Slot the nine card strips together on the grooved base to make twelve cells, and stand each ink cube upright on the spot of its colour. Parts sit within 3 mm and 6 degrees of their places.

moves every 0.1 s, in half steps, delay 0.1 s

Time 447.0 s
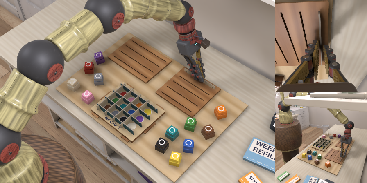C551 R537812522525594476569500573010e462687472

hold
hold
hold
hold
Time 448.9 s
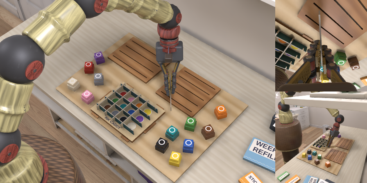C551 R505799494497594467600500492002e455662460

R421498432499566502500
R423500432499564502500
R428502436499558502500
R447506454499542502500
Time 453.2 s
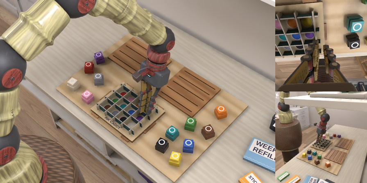C551 R488795472478595479568500427010e452648444

R605508471512522485500
R603506471511522483500
R599506469511522483500
R601506472509522482500
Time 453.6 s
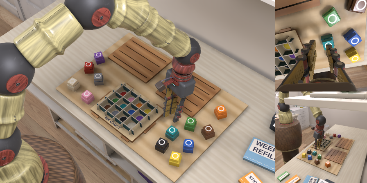C551 R511797466485598490556500417028e460650436

R601508472509522482500
R598508473509522482500
R589510474506520483500
R560512482505514487500
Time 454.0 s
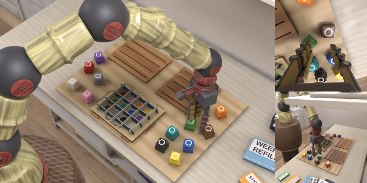C551 R532800461495600498542500409042e468654430

R530514490503508493500
R510508497
hold
hold
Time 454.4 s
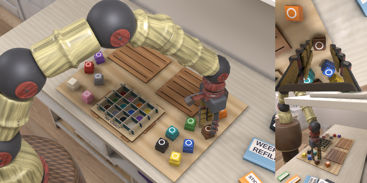C551 R538802459499600500537500407042e472658428

hold
R496500500
R496506505501498498500
R496514505
R497520501
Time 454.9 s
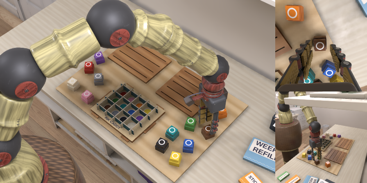C551 R538803459500600500537500407042e472658429

R497520497
R497514497500500500482
R498506499
R498500499
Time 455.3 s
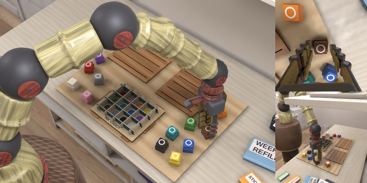C551 R538808460500600500538500407042e473661430

hold
hold
hold
hold
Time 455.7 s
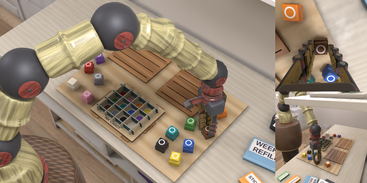C551 R538808460500600500538500407030e473661430

hold
hold
R498482499
R496464500
R483440504500498500500
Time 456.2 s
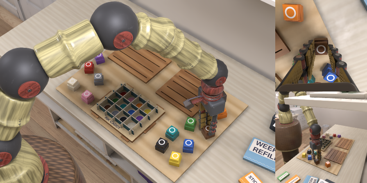C551 R538806460500600500538500407029e473661430

R465428508500496500500
R439440520500492500500
R412464529499490502500
R397486534499488502500
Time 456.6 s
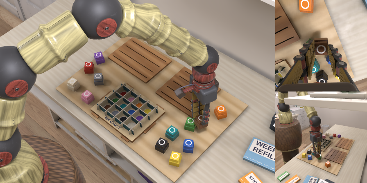C551 R529795463500600500542500409029e465651429

R397494536499486502500
R397500536499486502500
R398498536501486503500
R397498534501486503500
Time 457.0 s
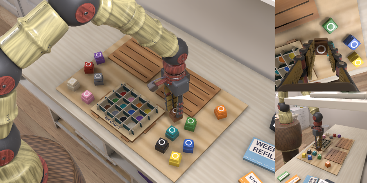C551 R508794471500600499550499413029e454644433

R397498534502486501500
R395500535500486500500
R395500535499486502500
R397498536501486503500
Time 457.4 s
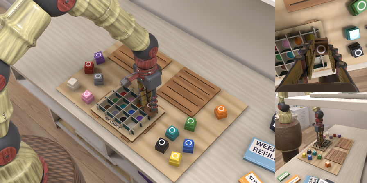C551 R486794478501600499559499419029e442640437

R397498534501486503500
R397498534501486503500
R397500536501488503500
R399500534501488503500
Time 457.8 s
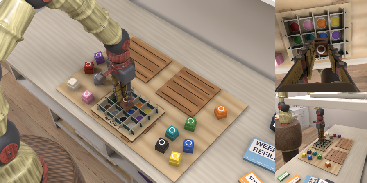C551 R465795486500600499567499426029e432637441

R409502532502488501500
R438506522502492501500
R466510511501496503500
R488508504
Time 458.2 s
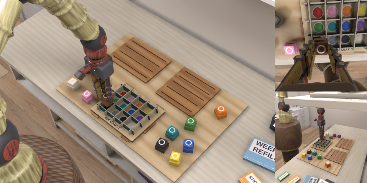C551 R448796492501600499572499430029e423637444

hold
R503498499
hold
hold
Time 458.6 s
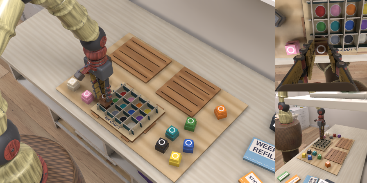C551 R448797492499600499572500431029e423638446

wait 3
R501498498
hold
R501498498
hold
hold
R501504498
R500510496501498498500
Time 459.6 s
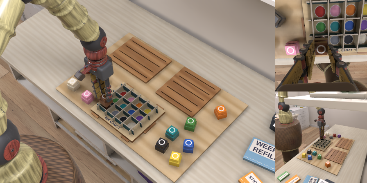C551 R448798492500600499572500430029e423638446

R500518496
R499522497
R499522497
R499518497
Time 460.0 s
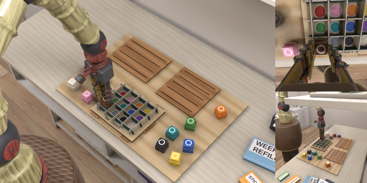C551 R448801492500600499572499431029e424640448

R501512498
R501506498500500500510
R499502497500500500506
hold
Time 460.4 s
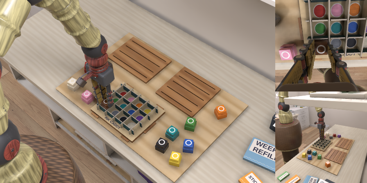C551 R448805492500600499573499431029e425642450

hold
hold
hold
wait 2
R501482498
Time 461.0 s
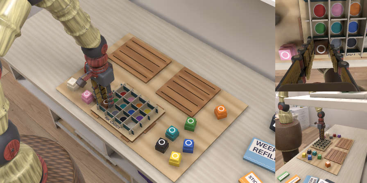C551 R448805492500600499573499431036e425643450

R495466502
R475458520500498500500
R451466539500494500506
R429482558500492500500
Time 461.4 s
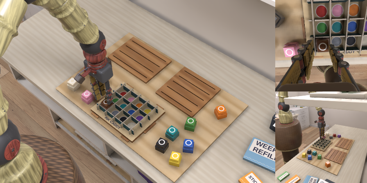C551 R447800493500600500573499431036e422639448

R418496569500490500500
R412504574499490502500
R413506572501490503500
R416508569501490503500
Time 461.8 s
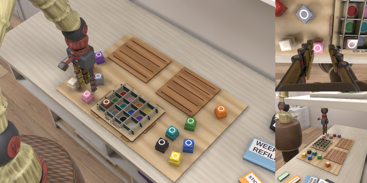C551 R430799507501600499577498436037e413641455

R425508563501490503500
R447510544
R473514522502496501500
R492510505
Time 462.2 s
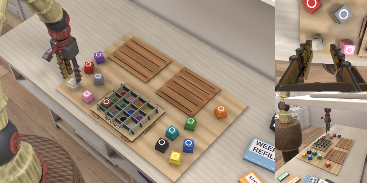C551 R415801521501600498581498441042e405645463

hold
hold
hold
hold
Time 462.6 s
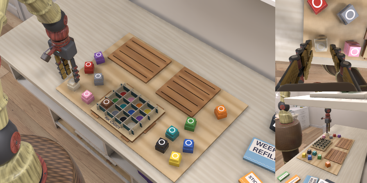C551 R414803522501600499582499442042e405646464

hold
hold
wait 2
R501510496501500503500
R502522494
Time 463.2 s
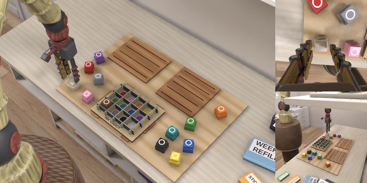C551 R414803522500600499582499442042e405646464

R502524494
R503516499500498500482
R501508498
hold
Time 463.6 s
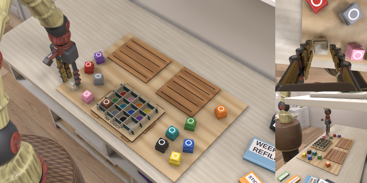C551 R414808521500600499582500443042e405649466

hold
hold
hold
R503498499
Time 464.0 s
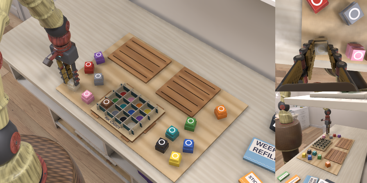C551 R414808521500600499582500443030e405650466

hold
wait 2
R501482496
R505464493
R520440482502502501500
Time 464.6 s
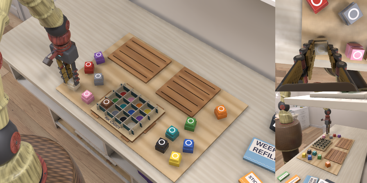C551 R414806521500600499582500443029e405649466

R537428465500504500500
R559440445500506500500
R575464432498506499500
R582486424498506499500
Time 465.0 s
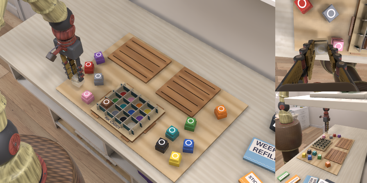C551 R423794513499600500580501440029e408639456

R584494425498506499500
R584498425498506499500
R585498423498508499500
R584498421499508497500
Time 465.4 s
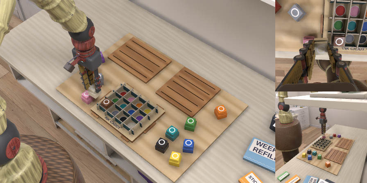C551 R440793498498600500578501437029e417636447

R583498422499506497500
R583500422499506497500
R582502424499506497500
R582504426499506497500
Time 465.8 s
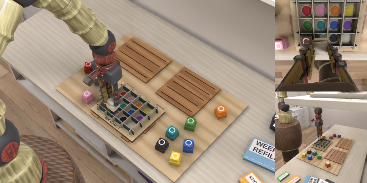C551 R458793482499600501574501433029e426634439

R573508431498506499500
R550514453
R524518475499502497500
R507514492
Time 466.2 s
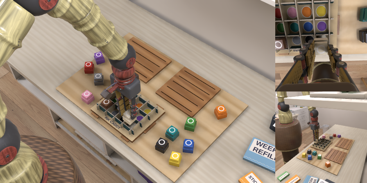C551 R471796470498600501572502431029e434635433

R498506499
hold
hold
hold
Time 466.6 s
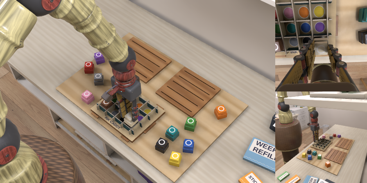C551 R471798470499600500572501431029e436637434

hold
hold
hold
R496496500
hold
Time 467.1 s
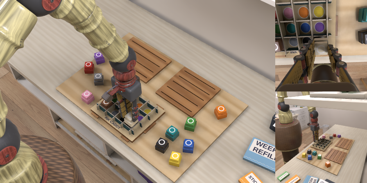C551 R471798470499600500572501431029e436637434

R496496499
hold
hold
R498504499498500499500
R497512501
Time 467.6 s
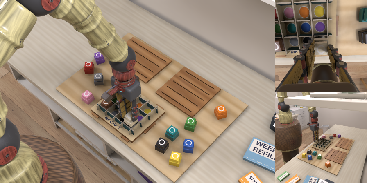C551 R471798470499600500572501431029e435637434

R496518500
R496520499
R499520497
R499518497
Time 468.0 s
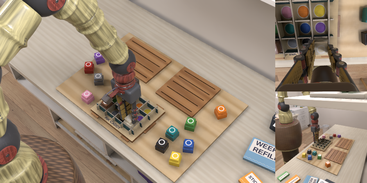C551 R471802470499600499572500431029e437639436

R498512499
R498506499500500500510
R498502499500500500507
hold
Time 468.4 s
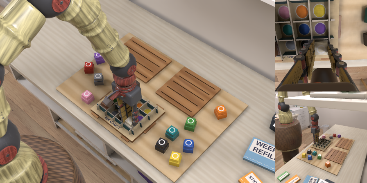C551 R471805470499600499572500431029e439642438

hold
hold
hold
hold
